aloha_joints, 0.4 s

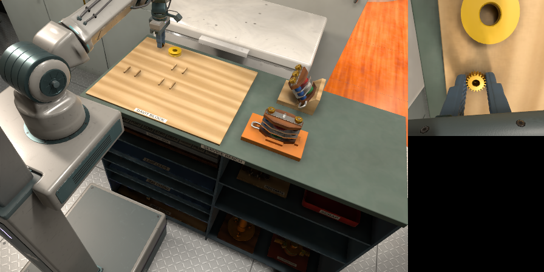R joints 12 74 35 58 -40 58 -71, 727 45 828, 0 -1 -100, -100 -7 0, 24. Torso joints 586. Base. Camera -315 -535 1585, 62 20 -76, 38 -92 7
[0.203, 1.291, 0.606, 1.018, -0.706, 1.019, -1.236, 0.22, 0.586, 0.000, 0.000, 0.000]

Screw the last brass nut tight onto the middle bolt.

[0.309, 1.178, 0.655, 1.161, -0.724, 1.027, -1.237, 0.01, 0.586, 0.000, 0.000, 0.000]
